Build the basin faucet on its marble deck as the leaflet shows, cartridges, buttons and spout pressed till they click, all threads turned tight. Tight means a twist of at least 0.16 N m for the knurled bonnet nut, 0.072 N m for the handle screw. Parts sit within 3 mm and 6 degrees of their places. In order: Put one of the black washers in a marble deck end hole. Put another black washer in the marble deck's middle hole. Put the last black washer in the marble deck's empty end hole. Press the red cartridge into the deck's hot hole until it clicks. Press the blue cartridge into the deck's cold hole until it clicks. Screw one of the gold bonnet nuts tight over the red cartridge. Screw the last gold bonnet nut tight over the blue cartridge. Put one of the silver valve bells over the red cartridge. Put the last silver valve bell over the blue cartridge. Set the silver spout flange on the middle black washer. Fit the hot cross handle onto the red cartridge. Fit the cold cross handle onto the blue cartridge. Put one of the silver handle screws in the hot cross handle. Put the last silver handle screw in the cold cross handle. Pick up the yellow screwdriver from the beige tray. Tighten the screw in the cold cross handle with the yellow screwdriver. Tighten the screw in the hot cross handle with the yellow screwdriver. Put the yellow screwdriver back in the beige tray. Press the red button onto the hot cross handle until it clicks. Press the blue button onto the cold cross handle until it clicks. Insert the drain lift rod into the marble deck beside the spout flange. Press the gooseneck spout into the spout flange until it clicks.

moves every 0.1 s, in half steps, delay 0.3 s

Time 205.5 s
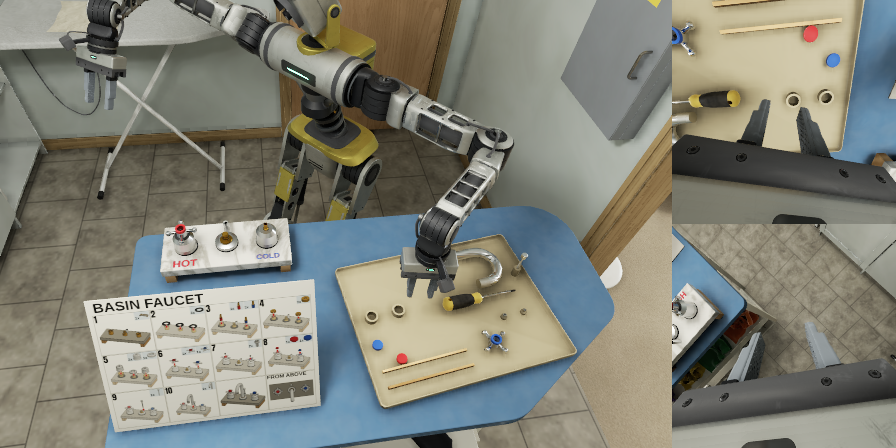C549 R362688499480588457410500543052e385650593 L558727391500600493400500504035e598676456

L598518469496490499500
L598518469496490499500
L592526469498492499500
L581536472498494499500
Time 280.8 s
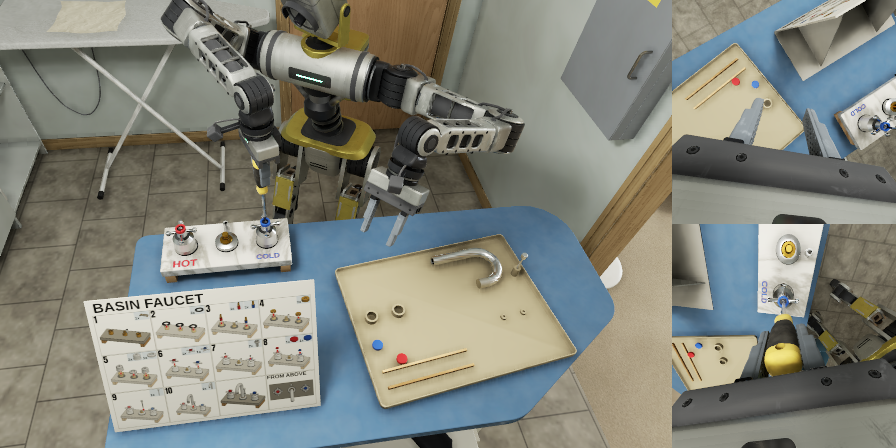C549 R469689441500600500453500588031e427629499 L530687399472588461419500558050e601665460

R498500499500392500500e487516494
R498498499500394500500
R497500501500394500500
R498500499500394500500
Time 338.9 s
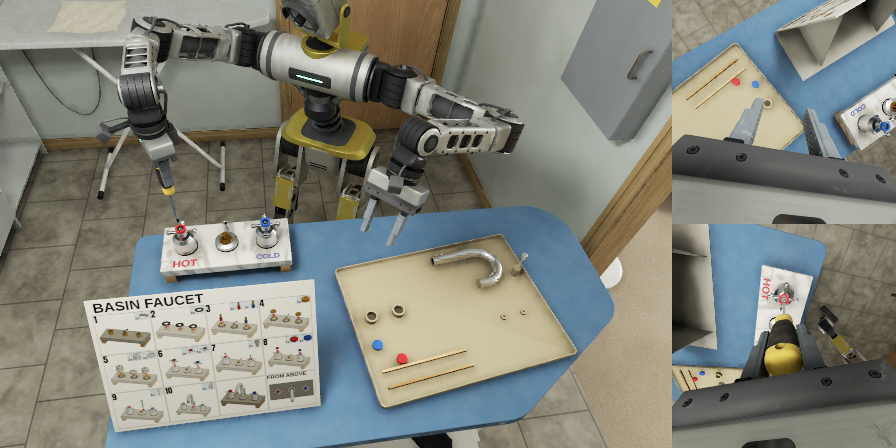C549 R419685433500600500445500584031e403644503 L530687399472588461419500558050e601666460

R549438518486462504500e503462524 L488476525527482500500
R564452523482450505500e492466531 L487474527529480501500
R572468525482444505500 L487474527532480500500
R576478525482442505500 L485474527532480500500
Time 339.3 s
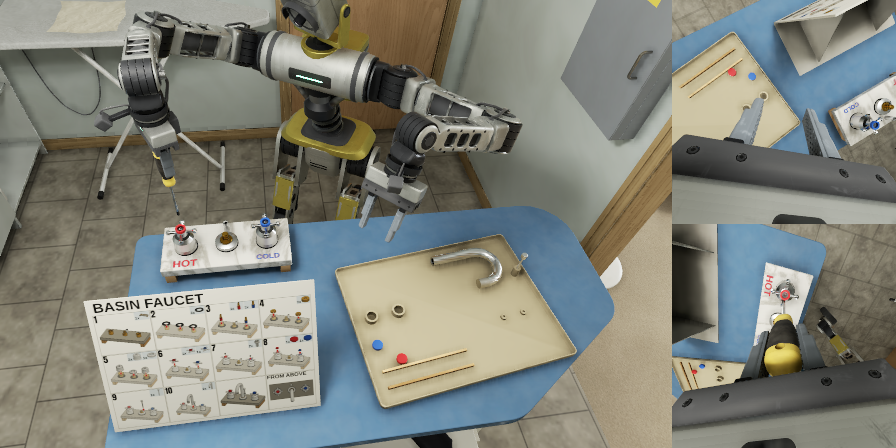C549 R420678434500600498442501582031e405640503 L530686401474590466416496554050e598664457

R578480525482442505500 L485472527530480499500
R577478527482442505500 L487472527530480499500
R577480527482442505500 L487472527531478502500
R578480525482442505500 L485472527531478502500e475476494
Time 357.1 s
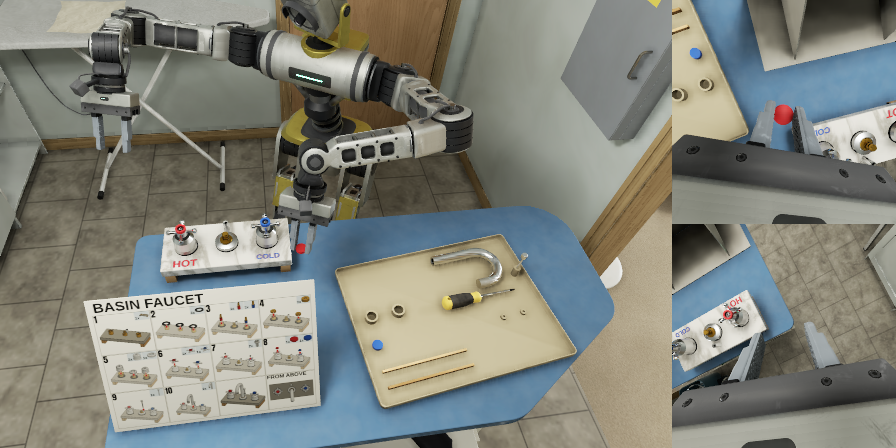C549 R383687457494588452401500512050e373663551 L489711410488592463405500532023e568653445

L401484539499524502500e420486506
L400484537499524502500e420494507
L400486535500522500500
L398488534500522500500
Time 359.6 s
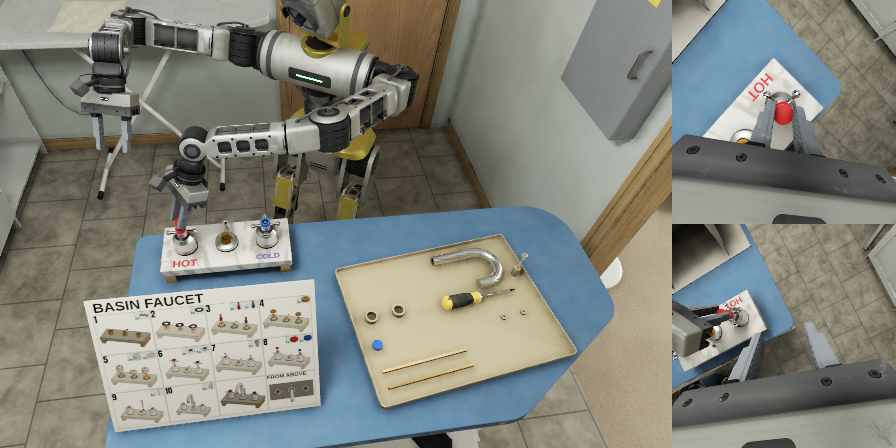C549 R383687457494588452401500512050e373664551 L417721432470593477437499578023e505665455

L500514500
L500514500
L500512500
hold
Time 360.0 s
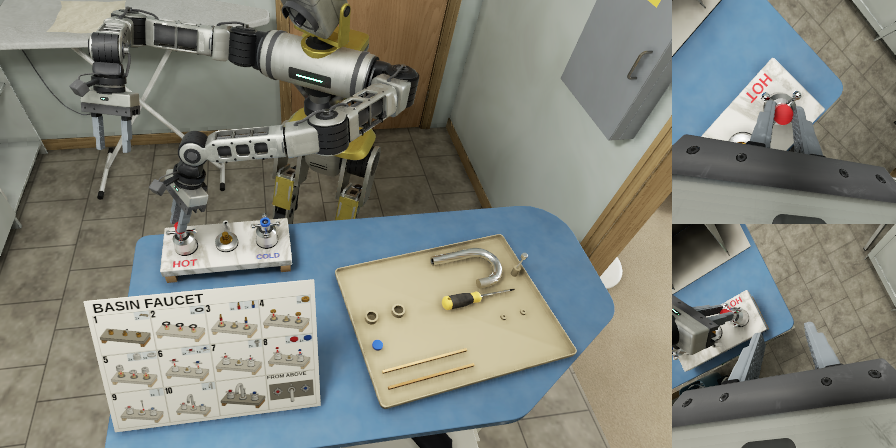C549 R383687457494588452401500512050e373664551 L417723432470592477437499578023e505667455

hold
L502504501
L502498501
hold
hold
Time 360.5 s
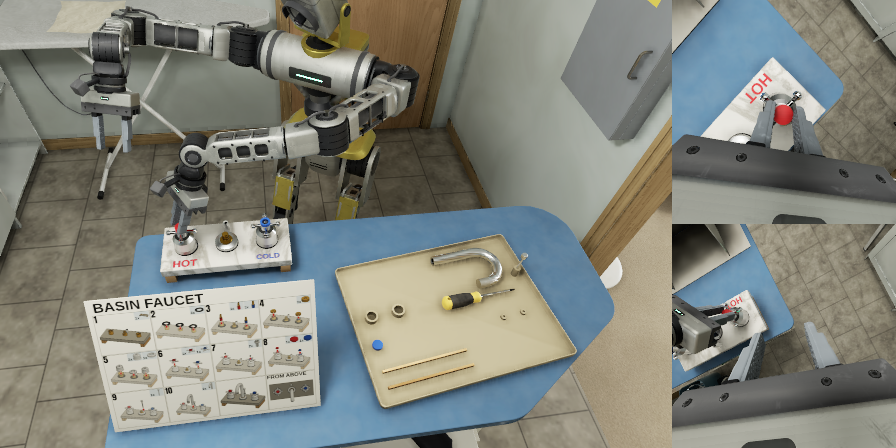C549 R383687458494588452401500512050e373664551 L417725432469592477437498578023e505667455

hold
L500498500500500500512
hold
hold
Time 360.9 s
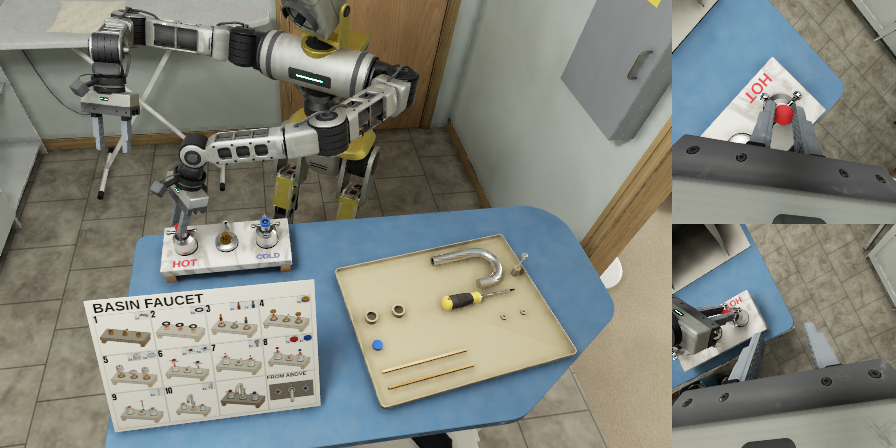C549 R383688457495588452401500512050e373664551 L417725432469592477437498578023e505667455

hold
L500488500
L503466499
L511440499
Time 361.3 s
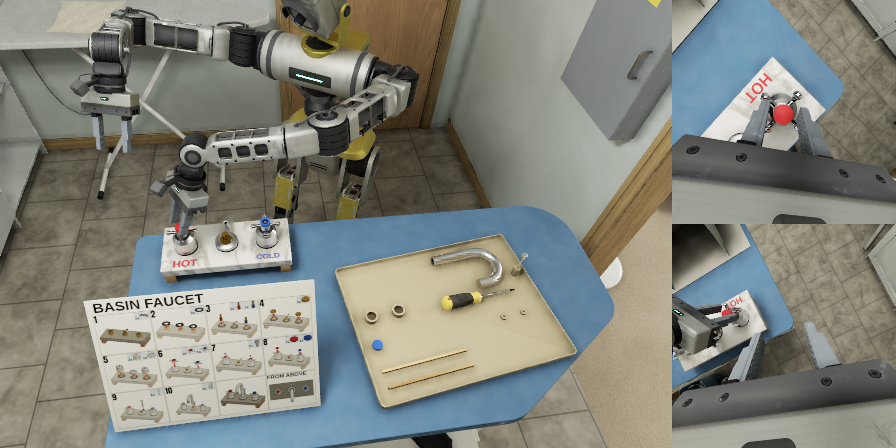C549 R383687457494588452401500512050e373664551 L417724432469592477437498578035e505667455

L524420497503498499500
L546420496503496497500
L573438494504494495500
L592462494506492496500
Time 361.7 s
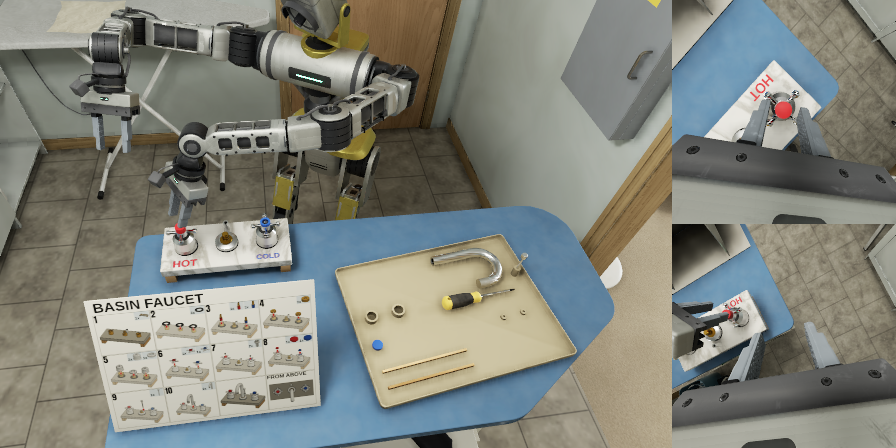C549 R383687457495588452401500512050e373664551 L419715432469592477437498578035e506663454

L602486491506492496500
L606502492506492494500e594482470
L607510493506492494500
L608512491508492494500
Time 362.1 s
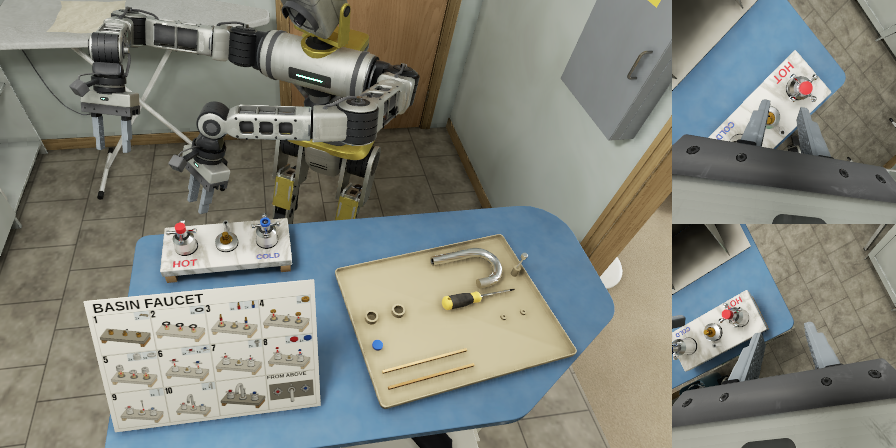C549 R383687457495588452401500512050e373664551 L435703431473594478433498574035e519654449

L609512489509492492500
L607514487507492492500
L605516482506492494500
L604520473506492494500
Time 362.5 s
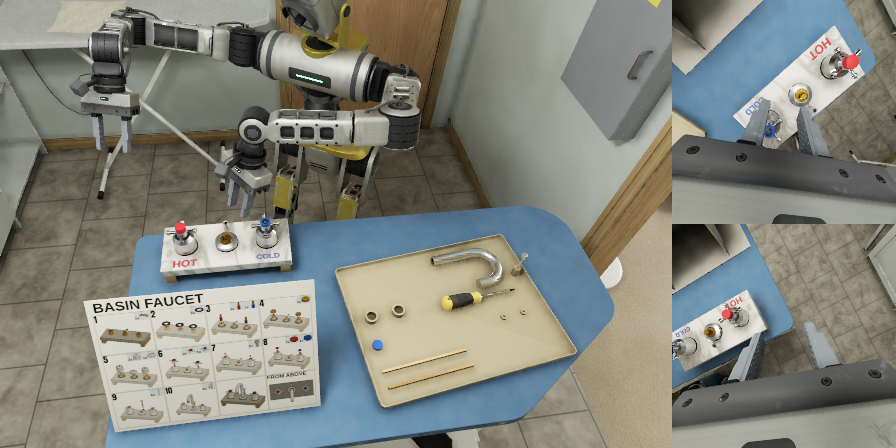C549 R383687457495588452401500512050e373664551 L458705430477596482429497570035e540652444

L602522466507490492500
L597524460509490492500e573514509
L593526454508492494500e568516512
L588528449506492494500e555516512
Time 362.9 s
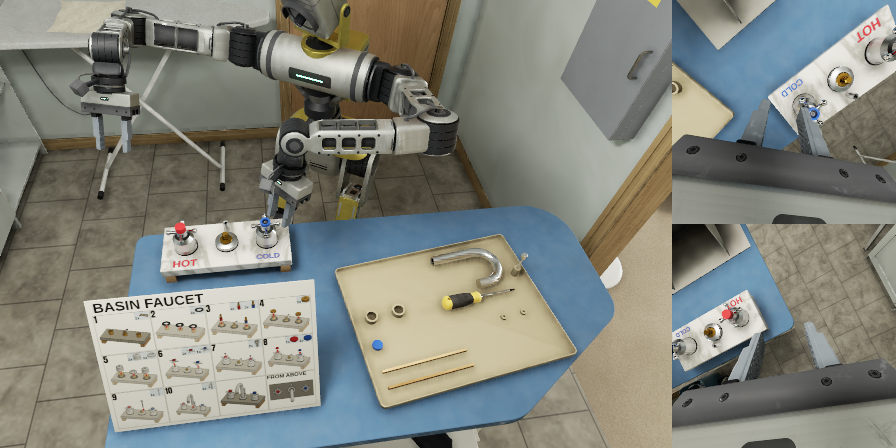C549 R383687457495588452401500512050e373664551 L481708425483597485425497566035e560654443

L584530443507492492500e543518510
L578532435506490494500
L573534431506490494500
L568536427504492493500
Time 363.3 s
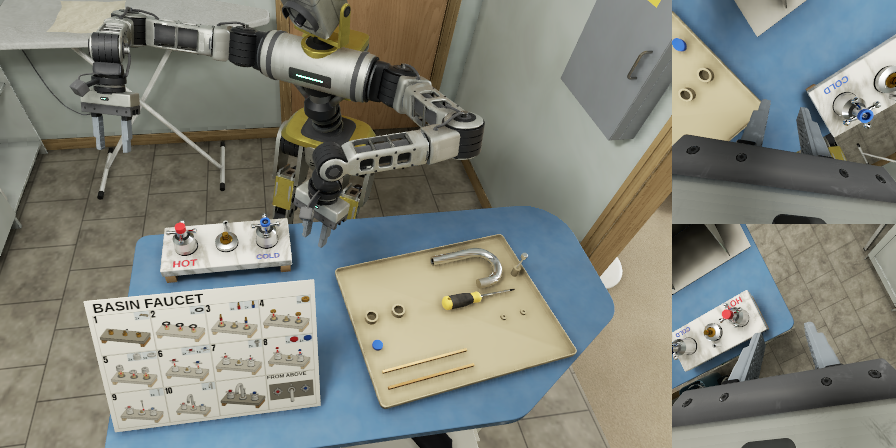C549 R383687457495588452401500512050e373664551 L501714416488599489420497560035e574658445

L563536424504492493500
L563536424504492493500
L561536423506492496500
L559538422506492496500
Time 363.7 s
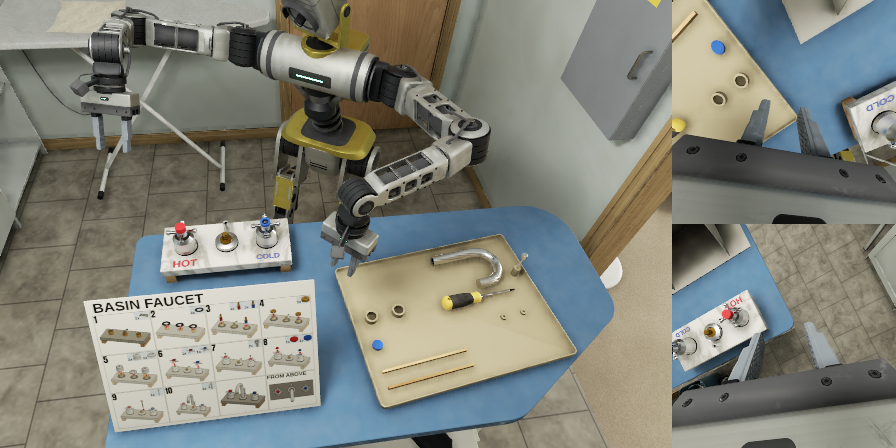C549 R383687457494588452401500512050e373664551 L517721401493600493416498555035e579662446

L558542424504492495500
L551552435502494494500
L538566449502494494500
L521568467
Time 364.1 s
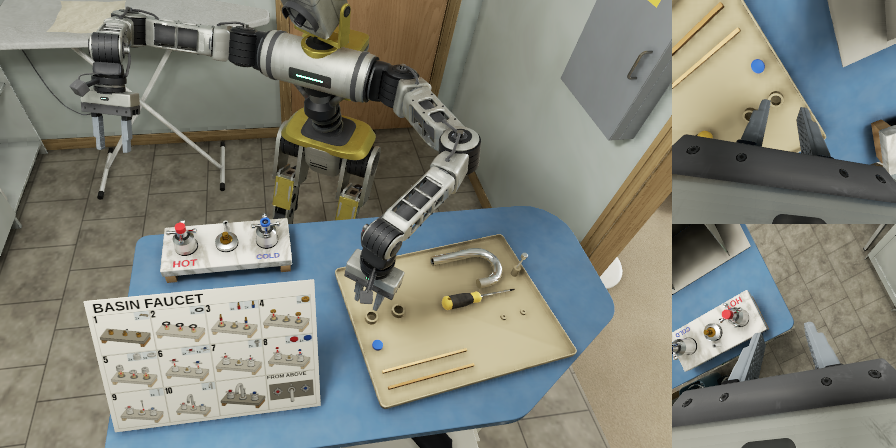C549 R383687457494588452401500512050e373664551 L531730384497600498413498550035e575667444

L509556484
L502534494
hold
L498502499500500500500
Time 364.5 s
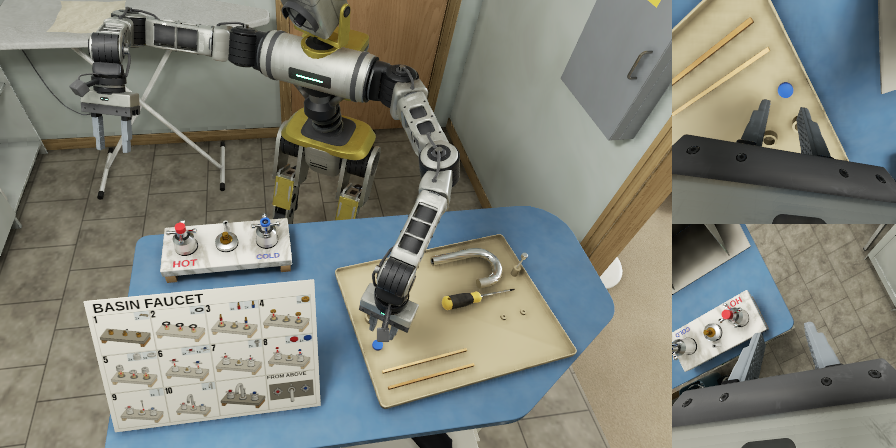C549 R383687457494588452401500512050e373664551 L538743375500600500411500546035e566675441

hold
hold
L498504499500508500500
L496510499500516500500
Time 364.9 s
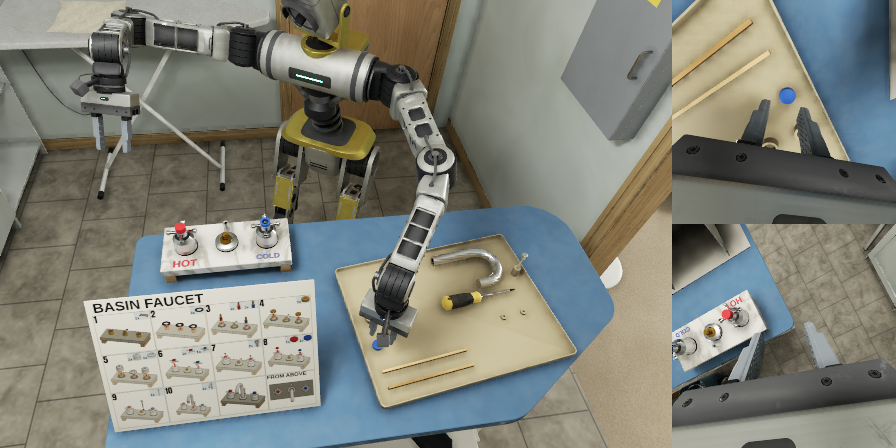C549 R383687457494588452401500512050e373664551 L539746374500600500412500547035e565678441

L494518500500524500500
L494524500500530500500
L496530499500528500500
L498534499500520500500
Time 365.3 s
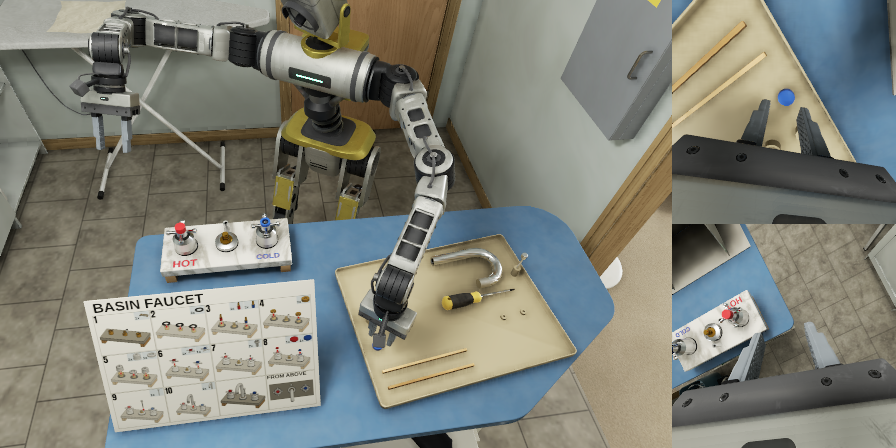C549 R383687457494588452401500512050e373664551 L538747374500600500416500554035e564679440

L498530499500510500500
L498524499
hold
L500504500
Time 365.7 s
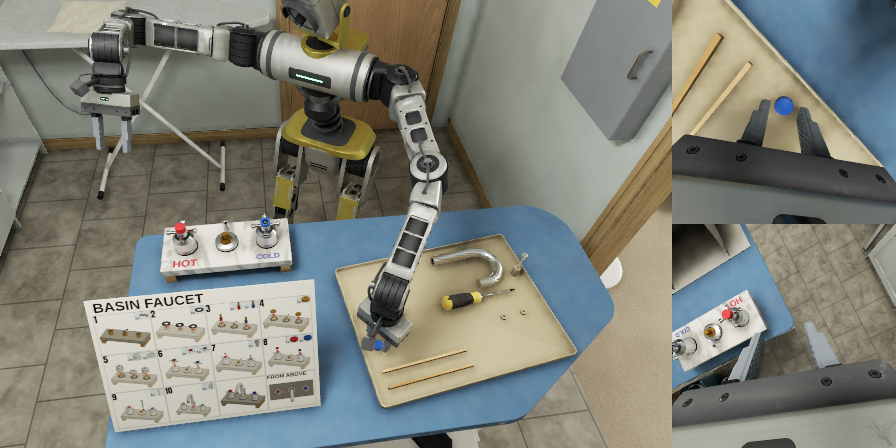C549 R383687457494588452401500512050e373664551 L537754374500600500427500568035e562682440

hold
L500500500500500500483
L500500500
hold
hold
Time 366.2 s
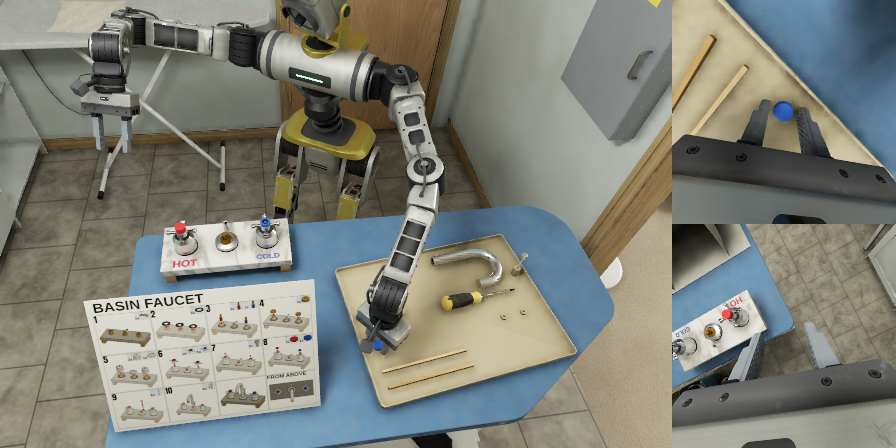C549 R383687457494588452401500512050e373664551 L537756374500600500427500568035e560684440

hold
L500500500500500500492
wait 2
L500478500
L500452500
L497426503
L493412508
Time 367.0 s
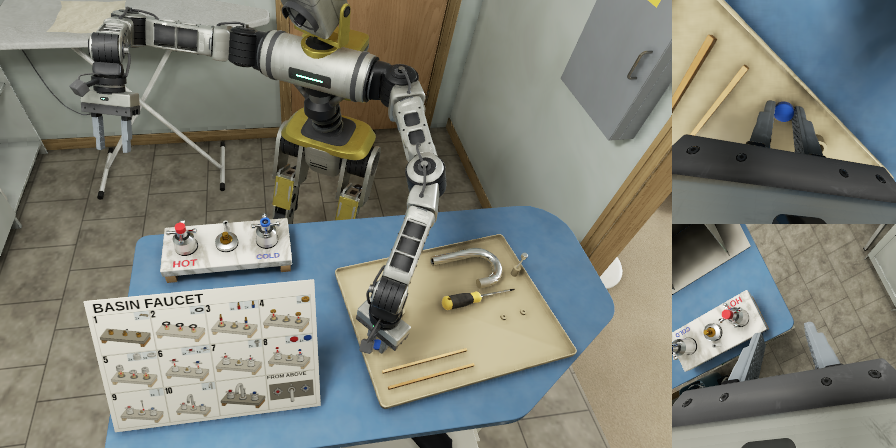C549 R383687457494588452401500512050e373664551 L537756374500600500427500568023e560684440

L484406518
L471410531500498500500e523444506
L460420544500496500500
L451432553502496501500
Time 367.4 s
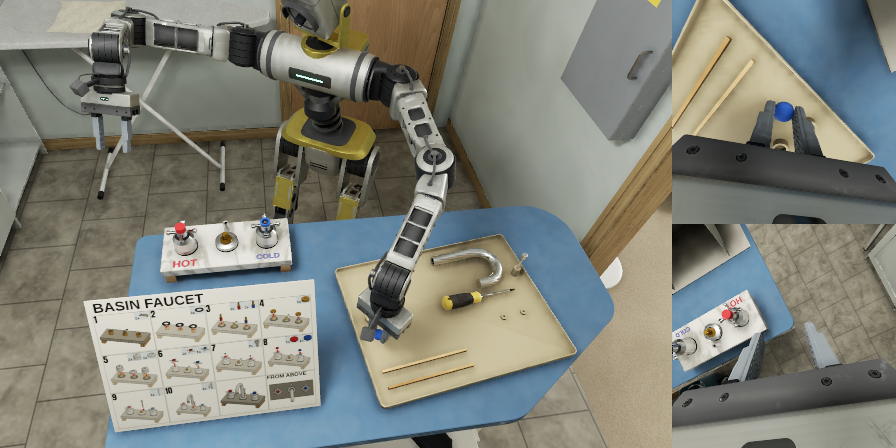C549 R383687457494588452401500512050e373664551 L536745375500600500427500568023e565676441

L442446561502496501500
L436458567502496501500
L435464571500494500500
L433468571500494500500
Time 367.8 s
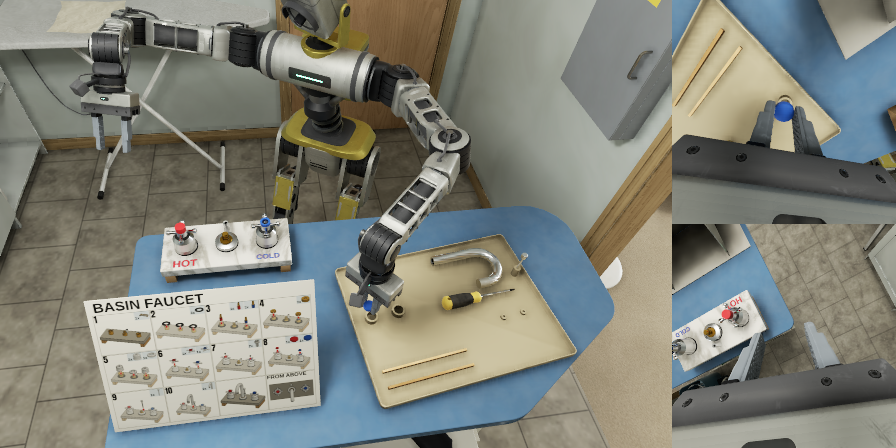C549 R383687457495588452401500512050e373664551 L528724384500600499425500567023e570666442

L433470571502496501500
L433474571502496501500
L432476573502494501500
L432478573500494500500e466474500
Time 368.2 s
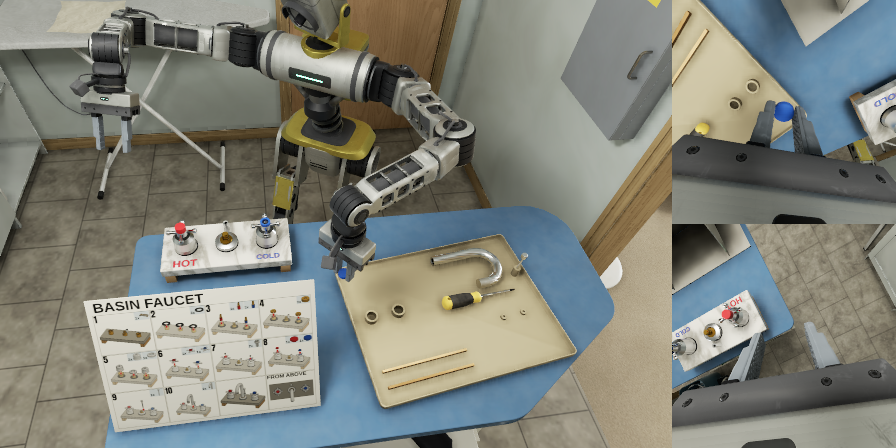C549 R383687457494588452401500512050e373664551 L514716398500600499423501563023e570660443

L432480573500496500500
L430482574502496501500
L430484574502494501500
L432486574500494500500
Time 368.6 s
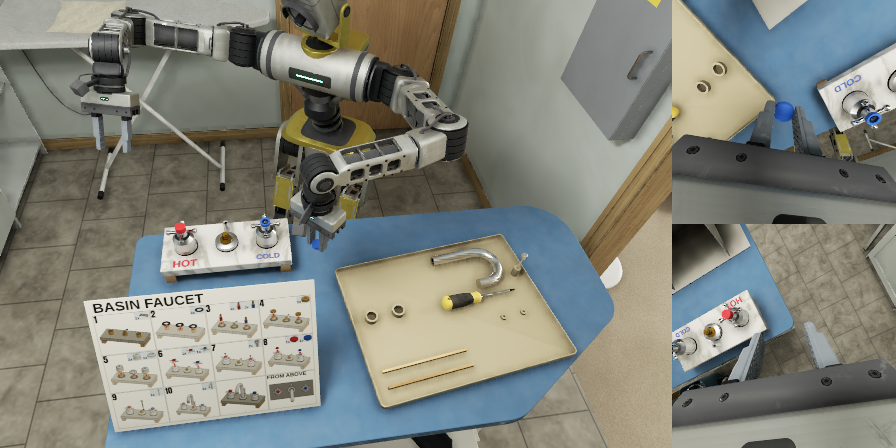C549 R383687457494588452401500512050e373664551 L499711414500600499420500560023e565656443

L432492574500496500500
L433504571500496500500
L443532557500496500500
L461556542
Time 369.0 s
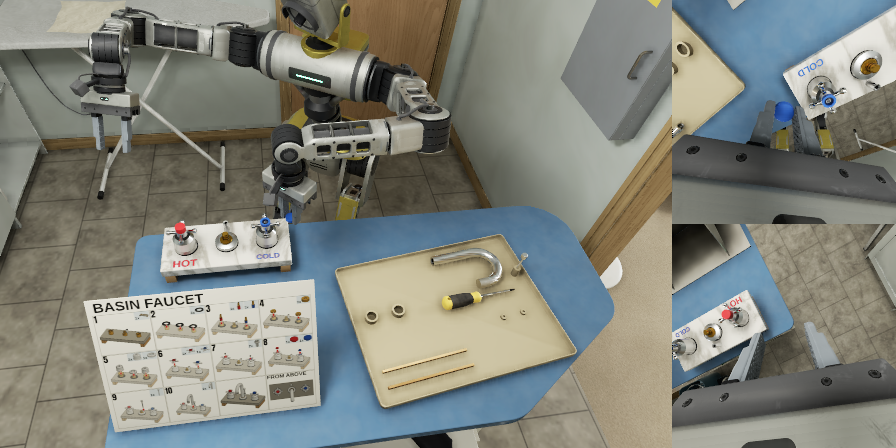C549 R383687457494588452401500512050e373664551 L483707430500600500418500557023e554652443

L480558523501498503500e478518497
L494542506
L499522502
L500508500
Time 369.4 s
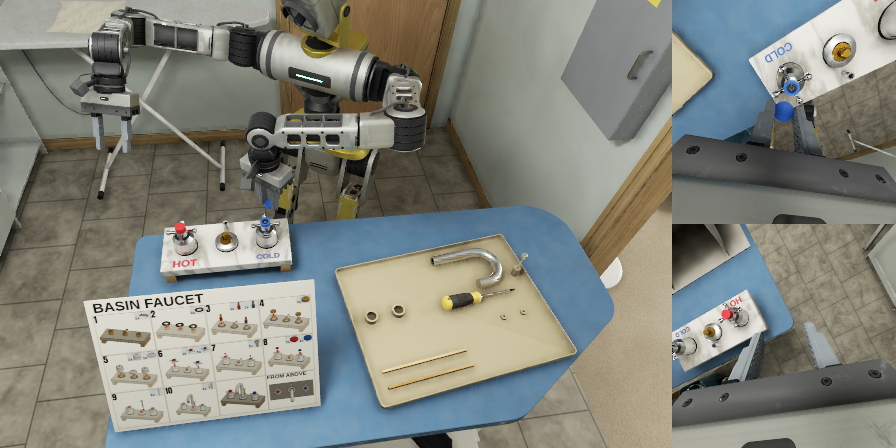C549 R383687457494588452401500512050e373664551 L471713442501600500417501555023e543653443

hold
hold
L493508489496500501490
L487514481492500499500
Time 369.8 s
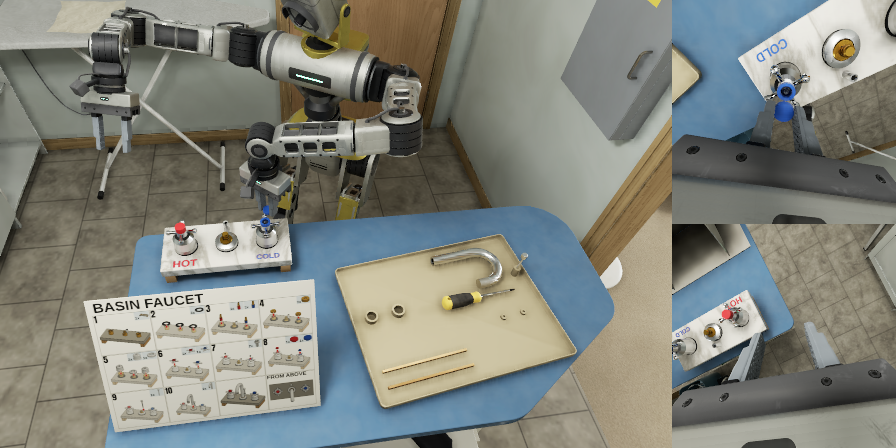C549 R383687457494588452401500512050e373664551 L470719443500600500416500554023e542655442

L488516486494500500500
L494516494
L499516497
L501514498
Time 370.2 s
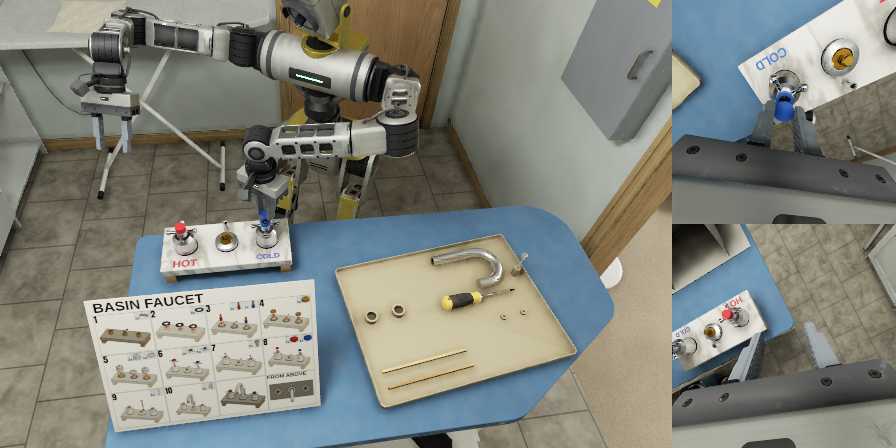C549 R383687457494588452401500512050e373664551 L468721441500600496416502554023e540655442

L500512500
L502512501
L502514501
L500516500
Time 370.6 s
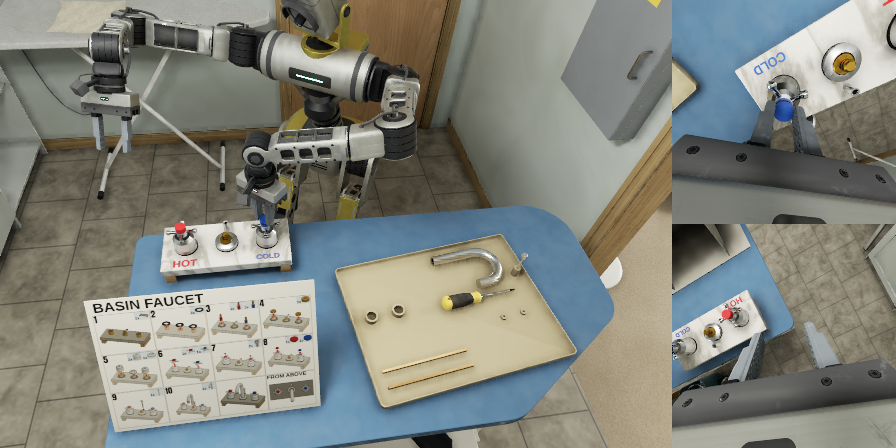C549 R383687457494588452401500512050e373664551 L468724440499600496416502554023e539657442

hold
hold
L500504500
L500498500
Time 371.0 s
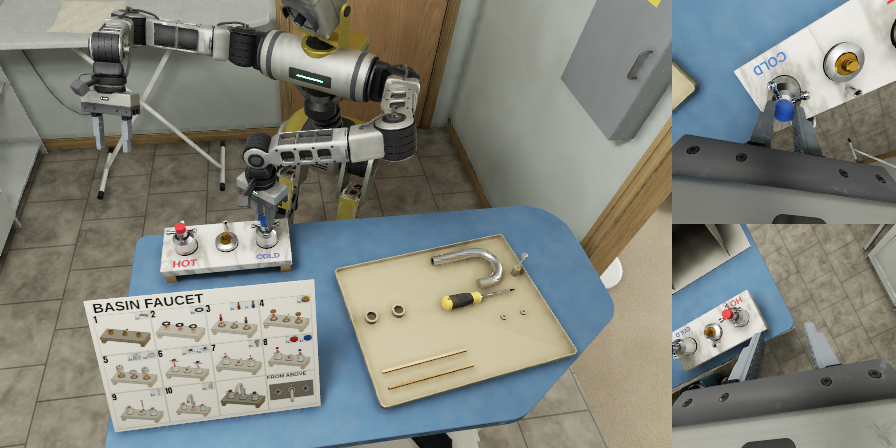C549 R383687458494588452401500512050e373664551 L468725440500600496416502554023e539658442

L498496499
hold
hold
L497496501499500502512
hold
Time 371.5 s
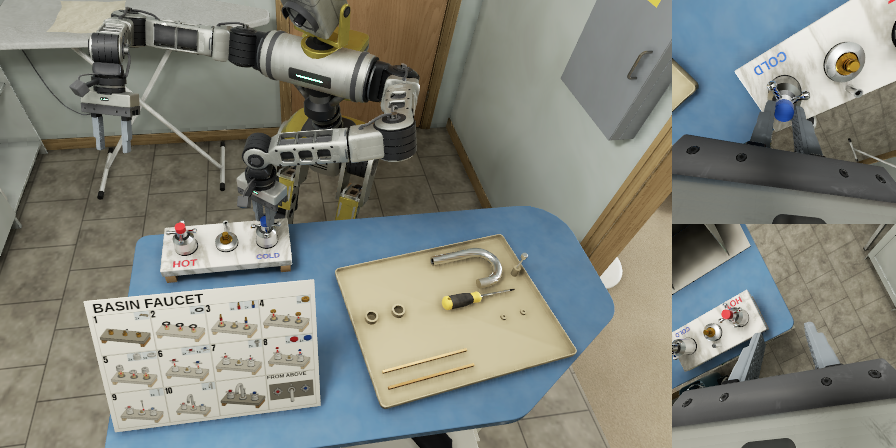C549 R383688457494588452401500512050e373664551 L468725440500600496416502554023e539658442

L500498500
hold
L503488499
L504466499
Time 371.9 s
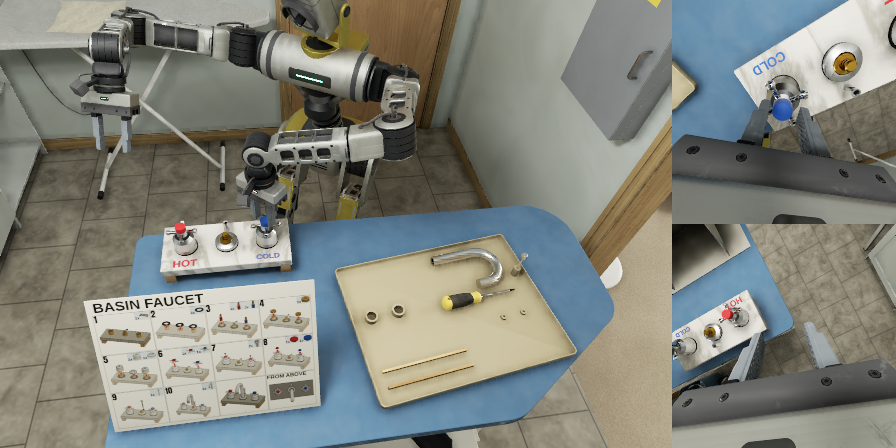C549 R383687457494588452401500512050e373664551 L468725440499600496416502554035e539657442

L522450497500498500500
L553446492500492500500
L580460486500488500500
L598488484503486499500
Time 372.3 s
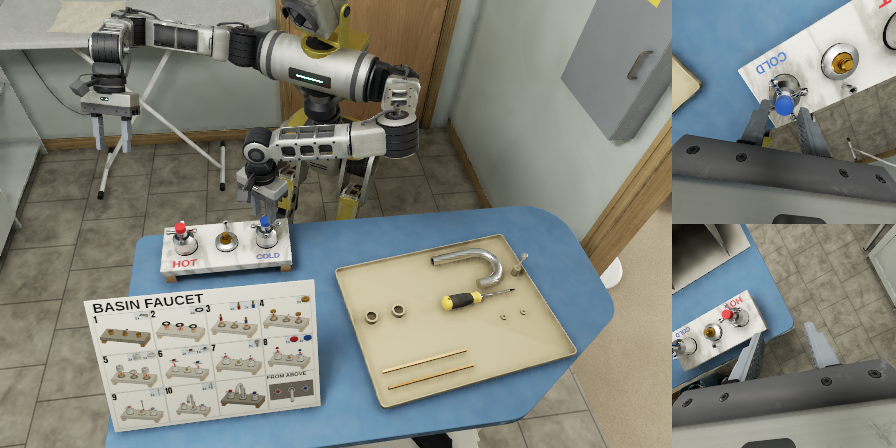C549 R383687457495588452401500512050e373664551 L469720440499600496416502554035e540656442

L607506482503484499500
L607510482502484501500e603506515
L606510484500484500500
L606510484501484498500
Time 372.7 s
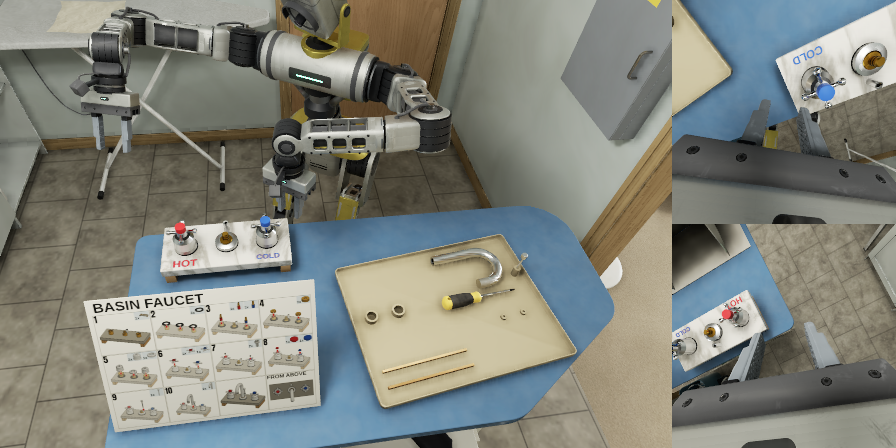C549 R383687457495588452401500512050e373664551 L487714437500600496411502546035e556652443

L607510482501486498500
L607512482503486499500
L608512485503484499497
L608510485500484500500
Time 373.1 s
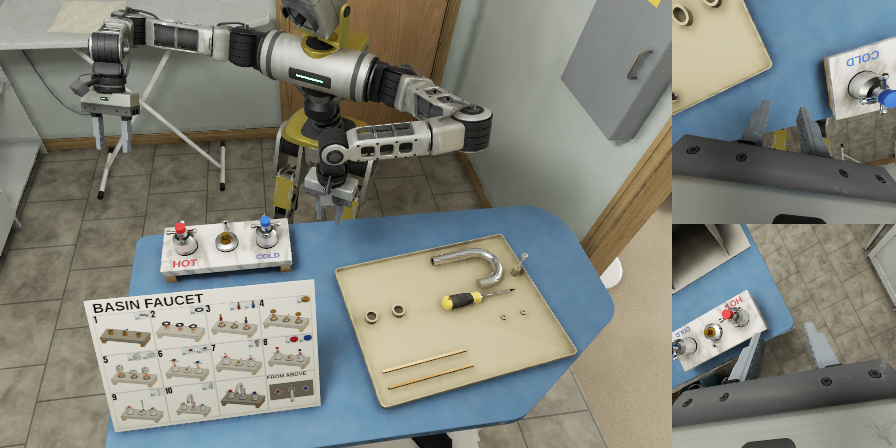C549 R383687457495588452401500512050e373664551 L507716435500600496407501537035e579655448

L607510487500484500500
L607510489501484498500
L609510489501486498500
L609510489501486498500
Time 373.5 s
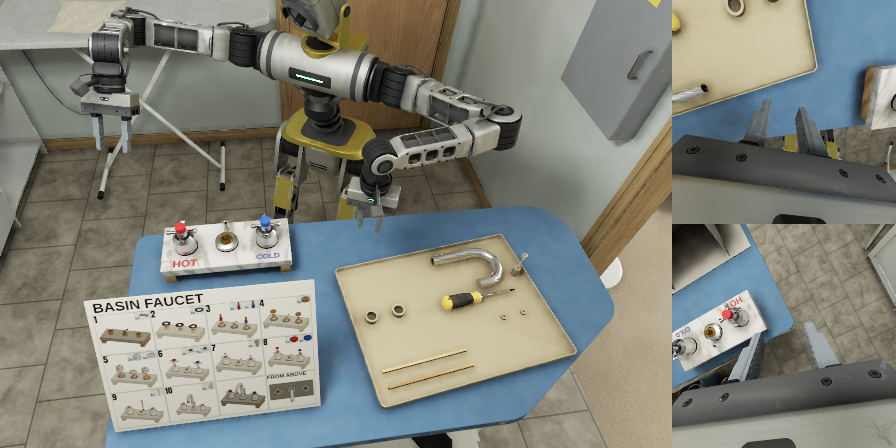C549 R383687457495588452401500512050e373664551 L534718431499600497403500524032e599662459

L608510491502484501500
L607510493502484501500
L609510496501484498500
L609510496501484498500
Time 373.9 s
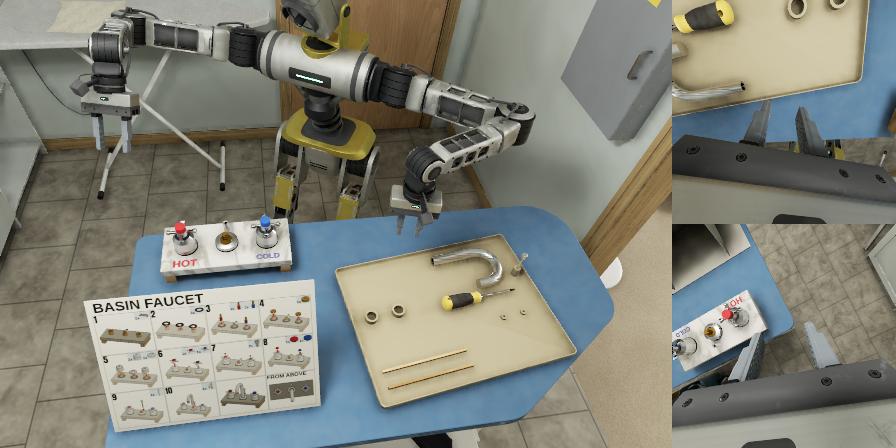C549 R383687457495588452401500512050e373664551 L557721429500600498401500513032e613670473

L608510497501484498500e518532554
L608510497501484498500e514532547
L606510497500484500497e510530541
L608510497500486500500
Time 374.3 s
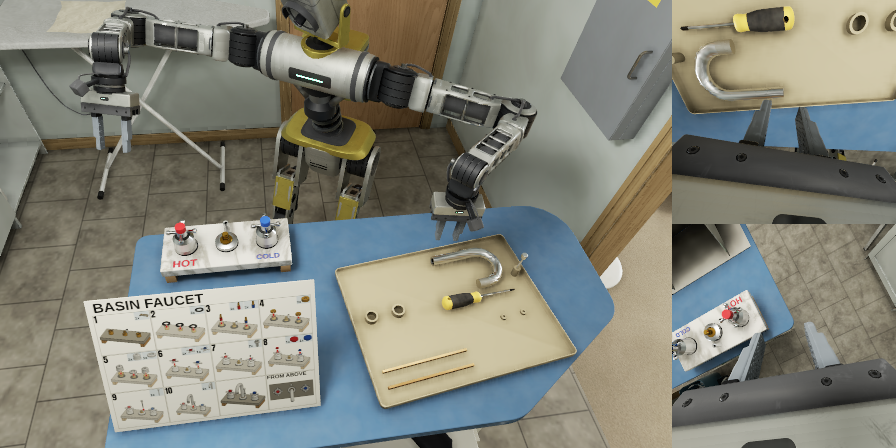C549 R383687457495588452401500512050e373664551 L581723429500600499400500501032e620677488

L608510499501486498500
L608510499503484499500
L606510499500484500500
L604510498500486500500e501504504
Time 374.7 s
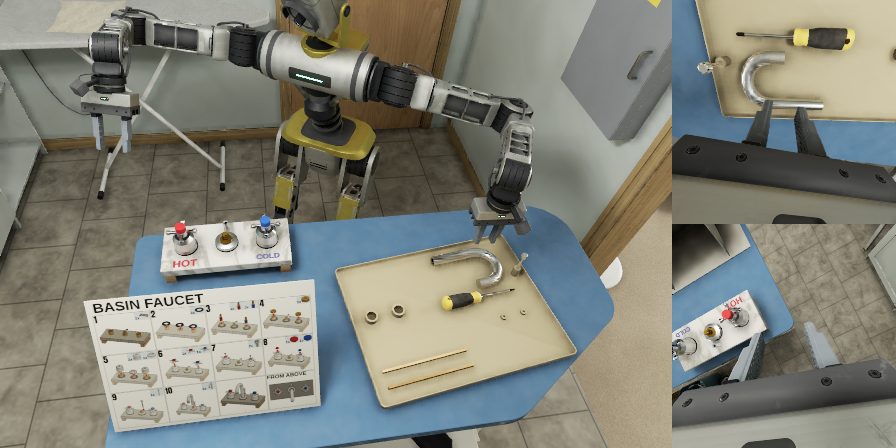C549 R383687457495588452401500512050e373663551 L605725429500600499401499490029e622684497

L585512498501488498500e499504497
L553516498501492498500
L526514498499496497500
L511506497
